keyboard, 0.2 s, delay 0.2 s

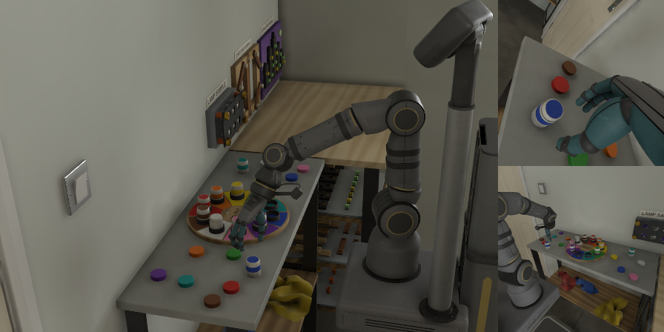R -27 874 1371, 0 100 0, -78 0 -63, 49, tips 13 8 105, 18 70 105, 3 70 105. Base. Camera 952, -2 44 90, 100 4 0

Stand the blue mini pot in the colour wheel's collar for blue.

> d1 f4 s2
